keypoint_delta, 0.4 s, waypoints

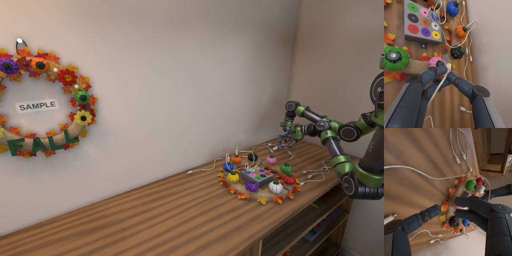R 596 502 1200, -28 71 -65, -5 -68 -73, 22, tips 0 -20 130, 12 19 131, -12 18 130. L 500 478 1079, -66 73 19, -33 -51 80, 0, tips 0 5 144, 12 -9 146, -12 0 145. Base. Camera 630, -1 31 95, 100 3 0

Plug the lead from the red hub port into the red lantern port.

R502489469523531557537548535t500499500i500501500m500500500 L442473485553547464564539466t500485491i500515493m500511494 B500500500
